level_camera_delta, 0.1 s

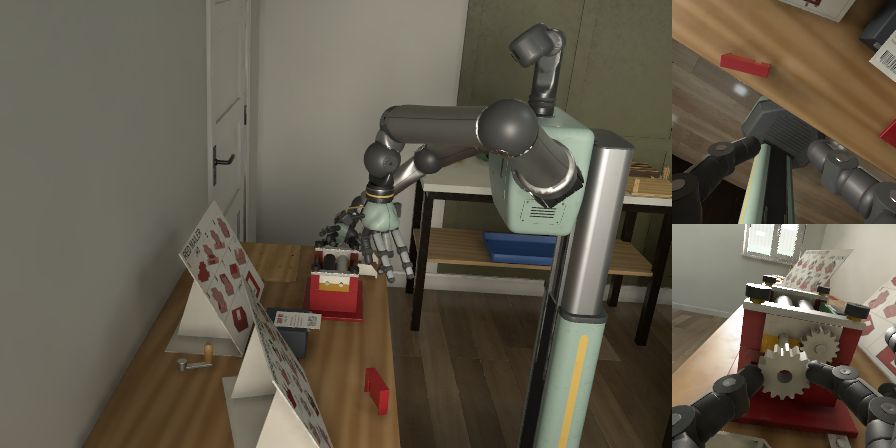R 68 813 1964, -4 0 -100, -96 -26 4, 28, tips 0 -23 143, 23 77 145, 0 22 145, -23 78 145. L 119 601 1377, 1 100 0, -47 0 88, 34, tips 0 27 145, 23 -103 129, 0 -25 147, -23 -103 129. Base. Camera 909, 2 35 94, 100 -6 0

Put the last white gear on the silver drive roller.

R500500499500500500485t500535481i500500500m500450467r500501499 L500500500500500500499t500499500i500500500m500500500r500500500 B500500500
